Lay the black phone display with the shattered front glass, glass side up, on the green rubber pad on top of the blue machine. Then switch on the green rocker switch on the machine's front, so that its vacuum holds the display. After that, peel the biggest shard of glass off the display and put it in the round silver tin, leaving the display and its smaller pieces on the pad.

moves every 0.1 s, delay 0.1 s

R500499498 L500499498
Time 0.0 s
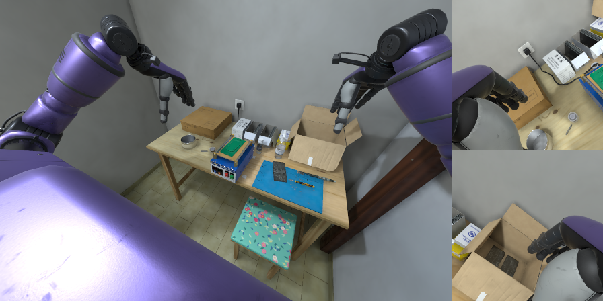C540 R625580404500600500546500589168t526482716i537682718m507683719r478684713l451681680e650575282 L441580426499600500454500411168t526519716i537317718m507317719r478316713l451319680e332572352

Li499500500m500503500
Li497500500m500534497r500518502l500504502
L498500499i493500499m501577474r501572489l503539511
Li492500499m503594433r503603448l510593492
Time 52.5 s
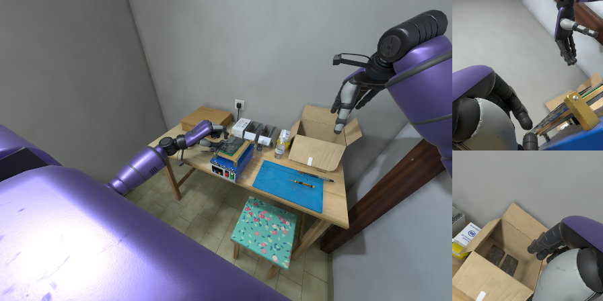C540 R625580404500600500546500589168t526482716i537682718m507683719r478684713l451681680e650576282 L499635439582550529453587483000t530436695i532402697m511424624r483430610l463431600e353643318

Lm500500495r500499495l501499496
L499499499m500500495r499499495l501499496
L499495499m500500495r499499495l500499496
L499491499m500500495r499499495l500499496
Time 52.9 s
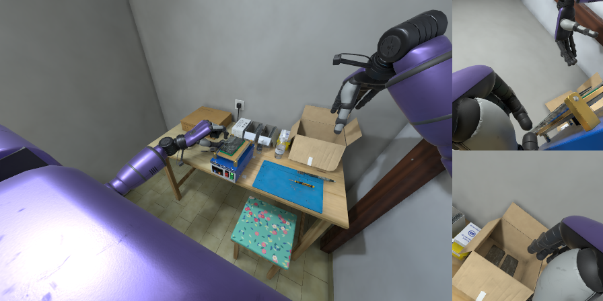C540 R625580404500600500546500589168t526482716i537682718m507683719r478684713l451681680e650576282 L498634439582549529453587483000t530435694i532402697m511424618r483429605l463429595e354643318

L499487499t500496500i500504499m500499495r500499496l500499496
L498484499r500498497l500499497
L496479500i500503499m500498497r500498498l500499498
L495475502t500497499i500504499r499498498l500499499e496485517
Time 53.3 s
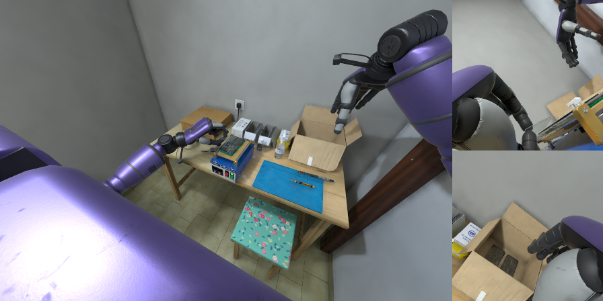C540 R625580404500600500546500589168t526482716i537682718m507683719r478684713l451681680e650576282 L498629439581550529453587483000t530432694i532405697m511423611r483427599l462428590e350639321

L494472502t500497499r499498498
L493473502r499498499
L495484501t500497499i500503499
L498495500
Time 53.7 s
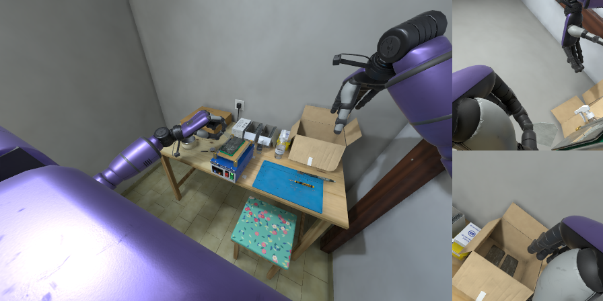C540 R625581404500600500546500589168t526482716i537682718m507683719r478684713l451681680e650576282 L496619441581550529453586483000t530431694i532407697m511422610r482426598l461427589e346633324

hold
hold
L491498504499500503500
L480498510497500507500
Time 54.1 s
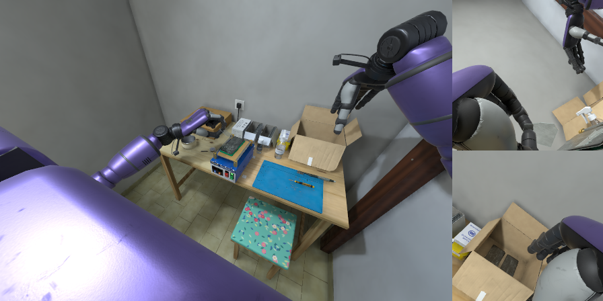C540 R625581404500600500546500589168t526482716i537682718m507683719r478684713l451681680e650576282 L496618441581551529452586483000t529431694i532407697m511422610r482425598l461427589e344631325

L468496517496500511500e483462525
L461498522495500515500e481452529
L458496525494500517500
L456496526494500518500
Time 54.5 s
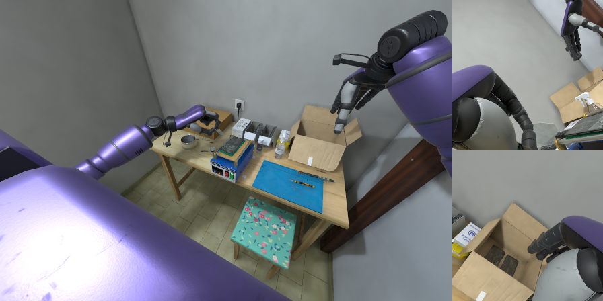C540 R625580404500600500546500589168t526482716i537682718m507683719r478684713l451681680e650576282 L484618448573564526440577478000t529431694i532407697m511422609r482425598l461427589e336616331

L455496525495499518500
L456496525495499518500e506470527
L457497525495499518500e520492527
L457498525495498518500e531505530
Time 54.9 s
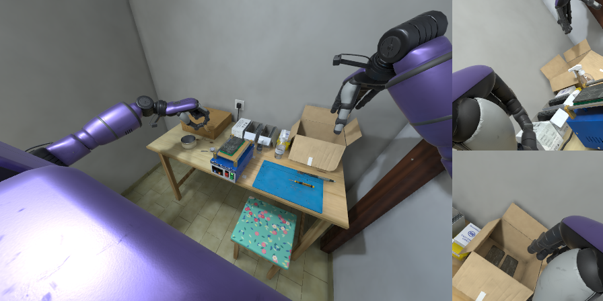C540 R625580404500600500546500589168t526482716i537682718m507683719r478684713l451681680e650576282 L464619459554583517422556473000t529431694i532407697m511422609r482425598l461427589e330595342

L458499526496498518500e538509533
L459500525496499519500e544507537
L462506523495499518500e541499536
L467514521496499516500
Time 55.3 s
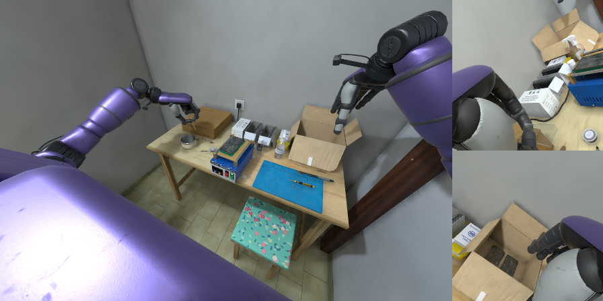C540 R625580404500600500546500589168t526482716i537682718m507683719r478684713l451681680e650576282 L443620470531595510411532468000t529431694i532407697m511422609r482425598l461427589e341596352

L478524514498499512500
L488531507500499508500
L496537501
L500538499t500497499
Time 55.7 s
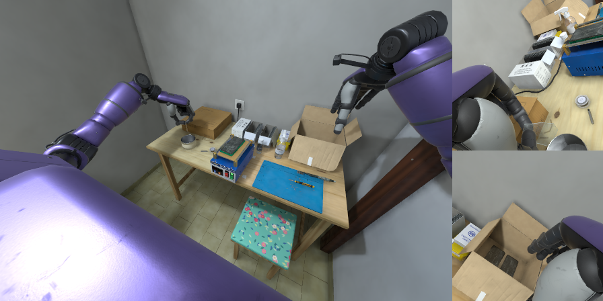C540 R625580404500600500546500589168t526482716i537682718m507683719r478684713l451681680e650576282 L431630477515599503407515467000t529431694i532407697m511422609r482425598l461427589e348594359

L501538498
L500535498
L500526498
L500518498
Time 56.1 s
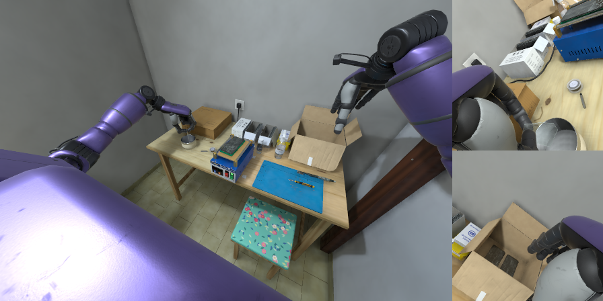C540 R625580404500600500546500589168t526482716i537682718m507683719r478684713l451681680e650576282 L431647477514599504407514466000t529431694i532407697m511422609r482425598l461427589e348600356

L500511498
L500509498
L500505499
hold
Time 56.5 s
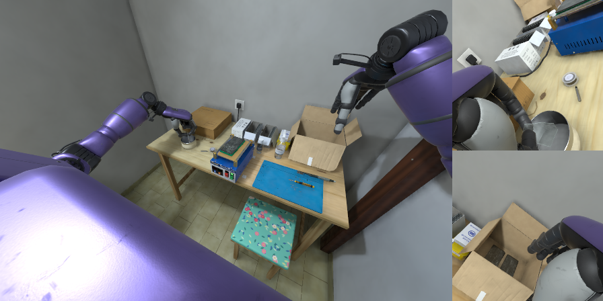C540 R625580404500600500546500589168t526482716i537682718m507683719r478684713l451681680e650576282 L431653477514599504407514466000t529430694i532407697m511422609r482425598l461427589e349603355

L499500499i501503499
hold
hold
Lt500499500i500501500
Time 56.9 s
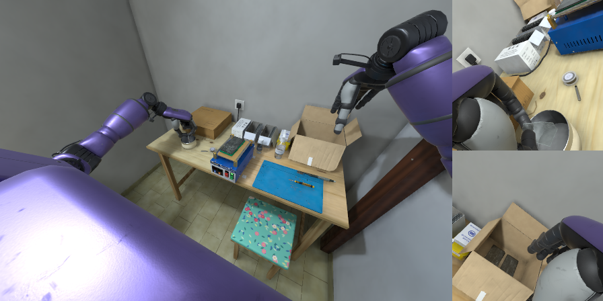C540 R625580404500600500546500589168t526482716i537682718m507683719r478684713l451681680e650576282 L431654477513599505407514466000t529430694i532407697m511421609r482425598l461427589e349603355

Lt500501500i499499500l500500501
Lt500502500i499498500l500500501
Lt500504500i499497500l501500500
Lt500505500i499496500l501500500
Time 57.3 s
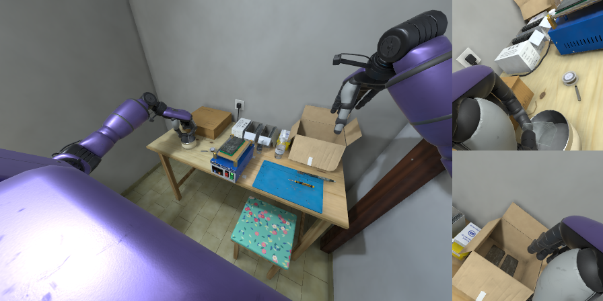C540 R625580404500600500546500589168t526482716i537682718m507683719r478684713l451681680e650576282 L431654477513599505407514466000t529432694i532406697m511421610r482425598l461427590e349603355

Lt500509501i499490500m500501503r500500505l501501503
Lm500502513r500501507l501504509
Li499493501m500502509r500502506l502506508
Lt500502501m500501507r501503510l501503508
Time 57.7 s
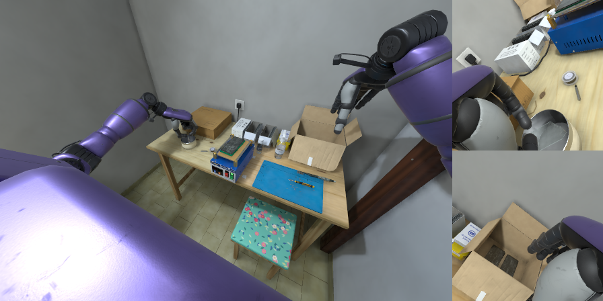C540 R625580404500600500546500589168t526482716i537682718m507683719r478684713l451681680e650576282 L431654477513599505407514466004t529440694i531397697m511423614r482426603l461428593e349603355

Lm500500504r501501506l500499505
Lr500499505l501499505
Lm500500504r499500504
Lm499500504r500502504
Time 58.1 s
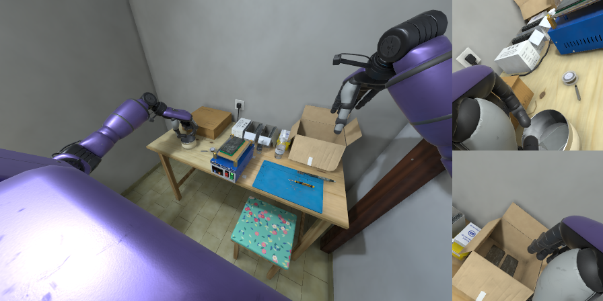C540 R625580404500600500546500589168t526482716i537682718m507683719r478684713l451681680e650576282 L431654477513599505407514467007t529442695i530394698m511424623r483427611l462431602e349603355

Lm499500504r500501502l501501501
Lm500500504r500501502
L499498499m500499504
L499492499r500501501
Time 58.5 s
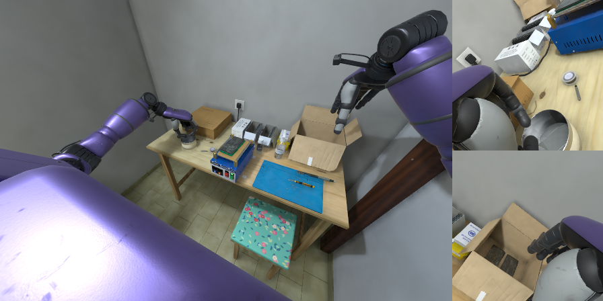C540 R625580404500600500546500589168t526482716i537682718m507683719r478684713l451681680e650576282 L431654477513599505407514466007t529442696i530394698m511425627r483429615l463432604e349603355

L499484498
L499474497
L498467496e508488513
L495464492
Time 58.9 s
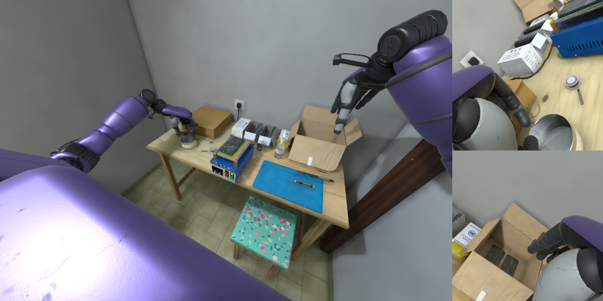C540 R625580404500600500546500589168t526482716i537682718m507683719r478684713l451681680e650576282 L431645477513599505407514466007t529442696i530394698m511424629r483430616l463432604e347598356

L493462488500500500500
L491462485
L490464484
L492471486m499500501
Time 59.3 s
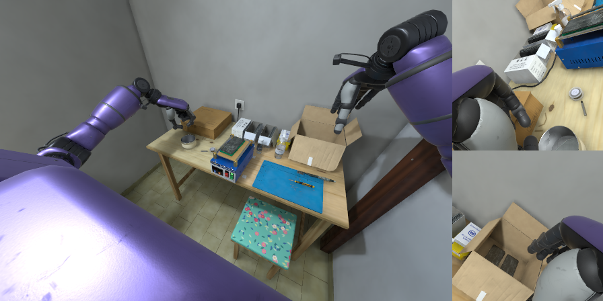C540 R625580404500600500546500589168t526482716i537682718m507683719r478684713l451681680e650576282 L428629472512599506407514466007t529442696i530394698m511424629r483430616l463432604e340592353

L494479489
L496489494i501500500
hold
L498501499
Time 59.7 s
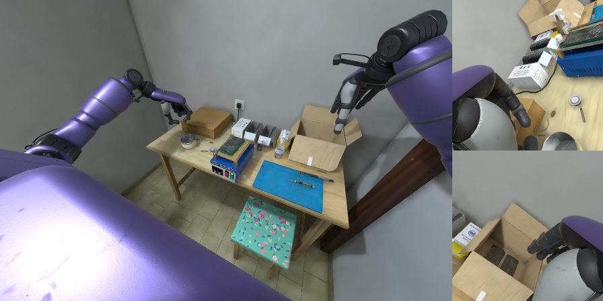C540 R625580404500600500546500589168t526482716i537682718m507683719r478684713l451681680e650576282 L426621469513599506407514466007t529442696i531393698m510424630r483430616l463432604e338589353

hold
hold
L499499498
hold
